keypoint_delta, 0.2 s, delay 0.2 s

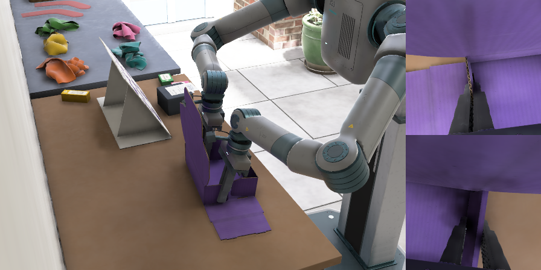R -5 927 1398, -13 99 -4, -25 0 97, 23. L 43 938 1177, -26 96 -7, -28 0 96, 2. Base. Camera 959, -1 52 85, 100 1 0

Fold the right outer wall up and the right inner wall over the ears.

R536509512427478486430479475 L499512500504500498501500506 B500500500
